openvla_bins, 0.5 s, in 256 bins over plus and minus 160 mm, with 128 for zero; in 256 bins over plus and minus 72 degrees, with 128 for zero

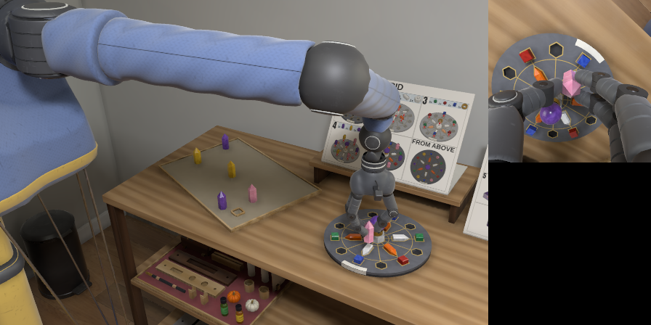R 334 168 1425, 6 88 48, -99 2 11, 13, tips 0 -19 176, 15 16 178, -15 18 177. Base. Camera 981, -7 -87 -48

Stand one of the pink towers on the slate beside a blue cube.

149 170 119 128 129 129 0 128 128 128 128 128 128 128 128 128 128 128 128
